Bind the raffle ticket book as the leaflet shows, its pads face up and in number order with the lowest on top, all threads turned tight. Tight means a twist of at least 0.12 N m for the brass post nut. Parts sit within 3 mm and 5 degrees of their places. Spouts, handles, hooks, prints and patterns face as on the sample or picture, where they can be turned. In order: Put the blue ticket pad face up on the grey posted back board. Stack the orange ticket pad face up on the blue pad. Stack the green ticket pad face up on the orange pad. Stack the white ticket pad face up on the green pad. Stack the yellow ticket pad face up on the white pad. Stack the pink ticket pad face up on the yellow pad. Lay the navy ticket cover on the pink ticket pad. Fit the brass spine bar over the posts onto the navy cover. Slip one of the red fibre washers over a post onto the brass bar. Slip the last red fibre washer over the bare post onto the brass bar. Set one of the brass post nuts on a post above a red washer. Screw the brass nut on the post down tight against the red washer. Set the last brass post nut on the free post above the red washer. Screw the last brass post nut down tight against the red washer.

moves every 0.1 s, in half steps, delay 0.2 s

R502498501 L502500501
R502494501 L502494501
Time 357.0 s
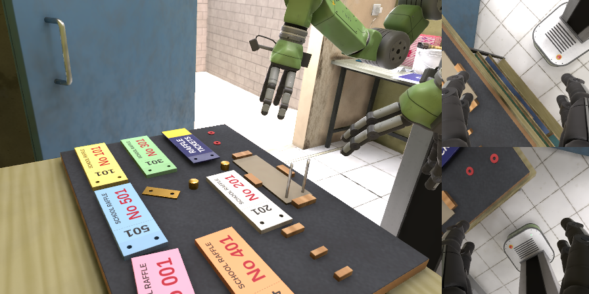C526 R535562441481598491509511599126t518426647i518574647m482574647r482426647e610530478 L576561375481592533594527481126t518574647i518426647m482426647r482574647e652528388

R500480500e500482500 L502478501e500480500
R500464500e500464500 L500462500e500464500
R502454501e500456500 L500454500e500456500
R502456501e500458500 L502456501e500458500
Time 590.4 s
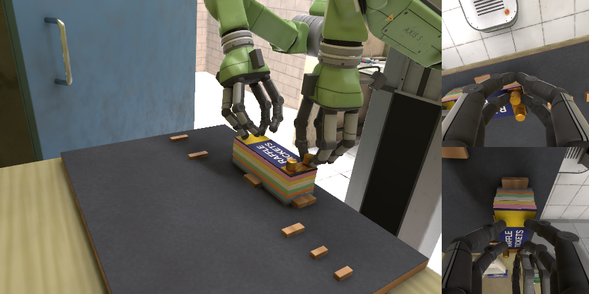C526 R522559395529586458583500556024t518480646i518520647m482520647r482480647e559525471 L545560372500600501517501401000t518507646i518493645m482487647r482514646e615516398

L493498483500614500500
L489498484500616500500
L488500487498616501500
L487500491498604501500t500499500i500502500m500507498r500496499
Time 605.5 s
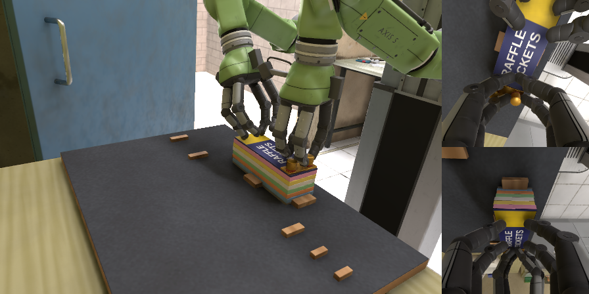C526 R522559395529586458583500556024t518480647i518520647m482520647r482480647e559524471 L537560374500600500568500574000t518505646i518493646m482487647r482515646e606521397

L519502507500614500500
L518502503500616500500t500497499
L518500499500616500500t500498499i500503499
L519500494499616498500
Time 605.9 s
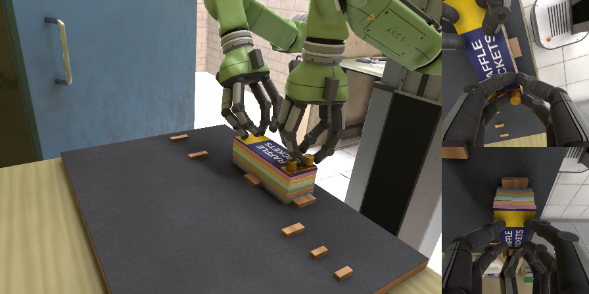C526 R522559395529586458583500556024t518480647i518520647m482520647r482480647e559524471 L540560376500600500599500512000t518506646i518493646m482487647r482515646e611519398

L516500491499616498500e515472502
Re503510503 L513500488500614500500
L510500485500616500500
Ri500505501 L508500483500616500500t500497499i500503498
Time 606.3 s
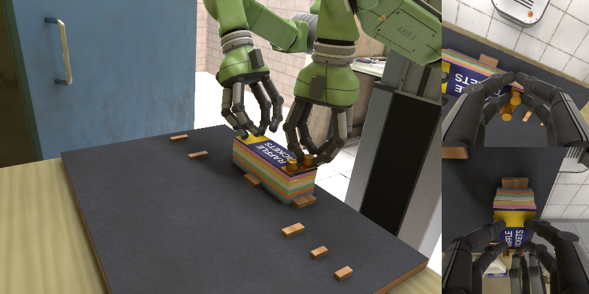C526 R522559395529586458583500556024t518480647i518520647m482520647r482480647e559523471 L544560375500600500573500432000t518506646i518493646m482487647r482515646e614515399

L503500480500616500500
Rt501500500 L499500482498616501500
Ri500505502 L497500482498616501500e492490494
R503510503t501500501 L493500483498616501500r500496499e488496493
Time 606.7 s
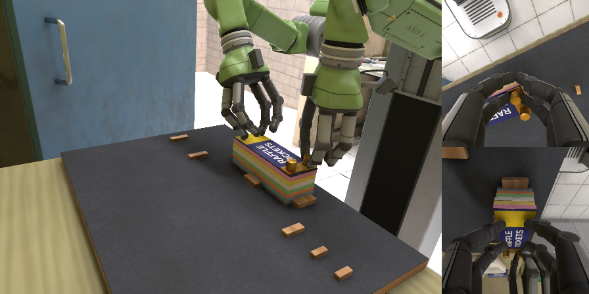C526 R522559395529586457583500556024t518480646i518520646m482520647r482480647e559525471 L545560371500600501496501400000t518506646i518493646m482487647r482515646e615511398

Ri500504502 L489500484498616501500e485502492
L486500487498612501500e485496492
Ri500504502 L486500494500594500500t500501500i500500499m500505498r500499500e486498494
L489502497499570498500t500507500i500494500m500500498r500502500e488500495
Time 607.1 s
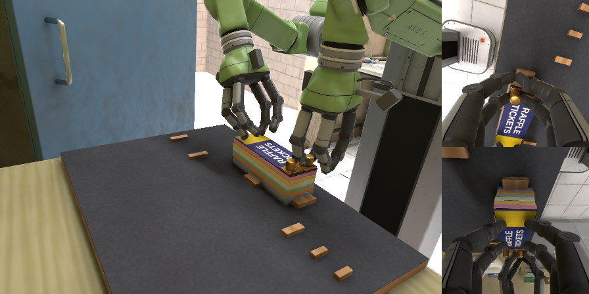C526 R522559395529586457583500556024t519480647i518521646m482520647r482480647e559525471 L543560368500600500421500438000t518506646i518493646m482486648r482513646e613509397

L494502500500540500500t500511501i500491501m500497499r500503501e493502498
Rt500499500 Li500491501m500497499r500503500
hold
Ri500503502 L501498502t500502500
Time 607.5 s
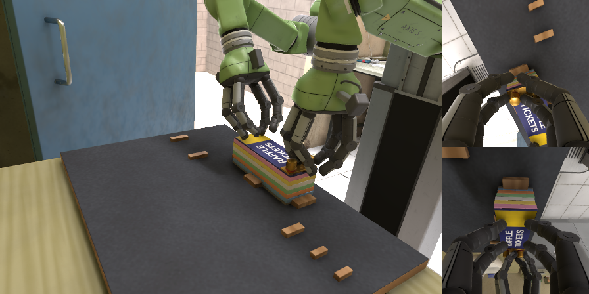C526 R521559395529586457583500556024t519481647i518521647m482520647r482480647e559525471 L541560366500600501401500487006t518511646i518489646m482485647r482515646e611509396

hold
hold
L502498501500496500500
L502498501500494500500
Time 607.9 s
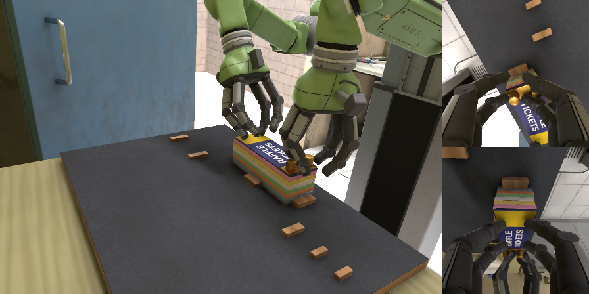C526 R522559395529586457583500556024t518480647i518520647m482520647r482480647e559525471 L541560367500600501401500488018t518517647i518483646m482483646r482518646e611509396

L502498501500488500500
L504500501500470500500
L509500502499446498500
L514500504499420498500
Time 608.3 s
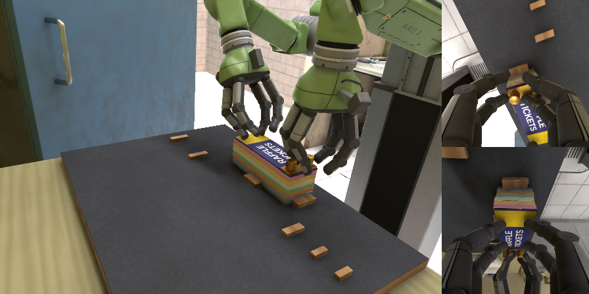C526 R522559395529586458583500556024t518480647i518520647m482520647r482480647e559525471 L541560367500600501402500480018t518517647i518483646m482483646r482518646e611509396

L515502508500400500500r500502501
L514504513500390500500r500503502
L511502516499390498500
L505500517499390498500r500501500
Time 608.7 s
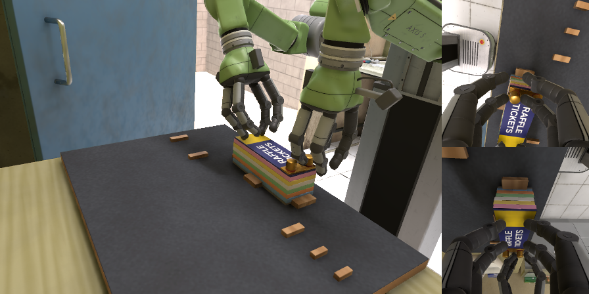C526 R522559395529586457583500556024t518480647i518520647m482520647r482480647e559525471 L544560368499600500432500426018t518517647i518483646m482483646r482516646e613512397

L503500518500390500500
L501500518500390500500
L497498518502390499500t500497500i500502500m500502500r500497500
L492498517502390499500t500495500i500505500m500505500r500495500e494508500
